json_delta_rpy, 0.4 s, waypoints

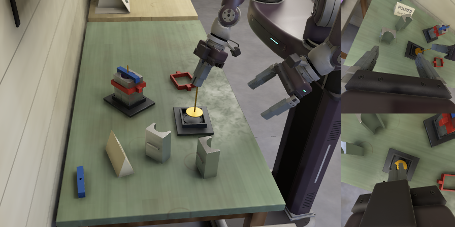R 380 51 162, 43 15 -89, 34 -94 0, 4. L 279 273 230, 68 -22 -70, -2 -96 28, 94. Base. Camera 717 987 767, -21 -78 -60, -97 24 3

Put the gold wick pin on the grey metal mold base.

{"right": {"position": {"x": 1.1, "y": 0.8, "z": -17.3}, "rotation": {"roll": -0.3, "pitch": 0.1, "yaw": 0.0}, "grip": 0.00}, "left": {"position": {"x": -0.3, "y": -0.6, "z": 0.3}}}
